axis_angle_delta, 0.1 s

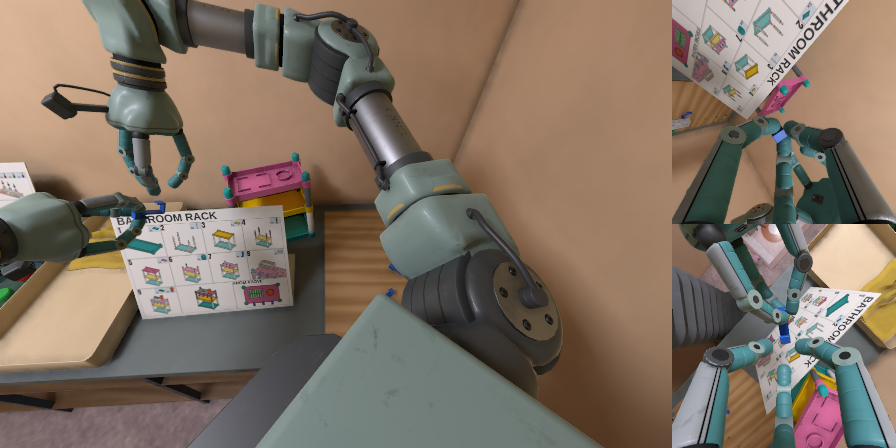R 543 -119 421, 0 34 -94, 84 -51 -19, 30, tips 0 -23 147, 20 11 146, -20 11 147. L 545 -58 384, 38 -76 -53, 92 37 14, 7, tips 0 8 147, 12 -7 147, -11 -6 146. Base. Head -49 46. Camera 80 -62 669, 45 -53 -72, -76 -65 0

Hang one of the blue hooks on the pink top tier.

right position: -0.1 -1.0 2.9; rotation: -0.63 0.72 0.28 0.1; gripper: 3.1; thumb: 0.0 0.0 0.0; index: 0.0 0.0 0.0; middle: 0.0 0.0 0.0
left position: -0.2 0.5 0.3; gripper: 0.0; thumb: 0.0 -0.2 -0.1; index: -0.9 0.3 -0.4; middle: 0.7 0.1 -0.3
base: 0.0 0.0 0.0
head: 0.1 0.0
